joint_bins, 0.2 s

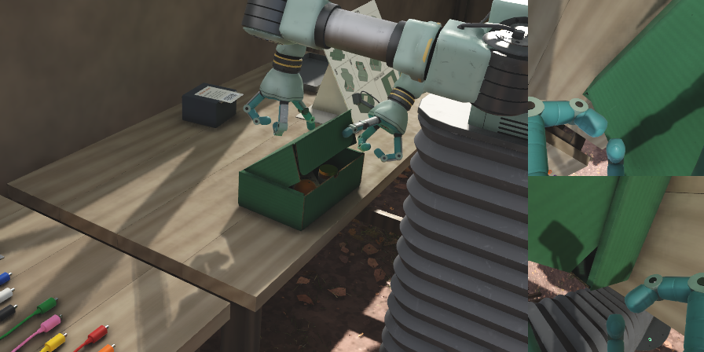R joints 57 59 -91 119 -118 39 -29, 399 -143 842, 17 63 -76, -18 -73 -65, 84, tips 0 -112 126, 16 10 108, -16 9 109. L joints 96 11 -113 86 -115 92 -59, 528 56 932, 5 16 -99, -27 -95 -17, 83, tips 0 111 126, 16 -9 108, -16 -10 108. Torso joints 410. Base. Camera -174 1151 1539, 48 -74 -48, -82 -57 5

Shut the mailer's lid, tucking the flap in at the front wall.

120 128 130 129 114 125 141 147 128 128 128 128 128 128 128 128 128 126 130 128 135 125 128 142 149 128 128 128 128 128 128 128 128 128 128 128 128 128
